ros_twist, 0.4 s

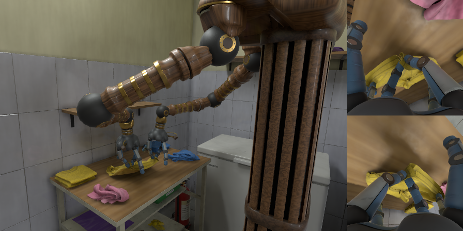R 587 -28 120, 8 16 -98, 24 95 18, 0, tips 0 -9 181, 116 0 177, 0 10 180, -124 0 174. L 617 151 123, 3 -10 -99, 15 98 -9, 2, tips 0 10 181, 115 0 177, 0 -12 180, -116 0 177. Base. Camera -196 890 592, 57 -81 -17, -82 -58 3

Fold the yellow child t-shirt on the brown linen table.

right_twist: {linear: {x: -0.011, y: -0.020, z: 0.105}, angular: {x: -0.02, y: -0.05, z: 0.09}}
right_gripper: {position: 0.000}
right_thumb: {thumb_x: 0.000, thumb_y: 0.000, thumb_z: 0.000}
right_index: {index_x: 0.000, index_y: 0.000, index_z: 0.000}
right_middle: {middle_x: 0.000, middle_y: 0.000, middle_z: 0.000}
right_ring: {ring_x: 0.000, ring_y: 0.000, ring_z: 0.000}
left_twist: {linear: {x: -0.018, y: -0.016, z: 0.105}, angular: {x: -0.10, y: -0.03, z: 0.02}}
left_gripper: {position: 0.000}
left_thumb: {thumb_x: 0.000, thumb_y: 0.000, thumb_z: 0.000}
left_index: {index_x: 0.000, index_y: 0.000, index_z: 0.000}
left_middle: {middle_x: 0.000, middle_y: 0.000, middle_z: 0.000}
left_ring: {ring_x: 0.000, ring_y: 0.000, ring_z: 0.000}
cmd_vel: {linear: {x: 0.000, y: 0.000}, angular: {z: 0.000}}
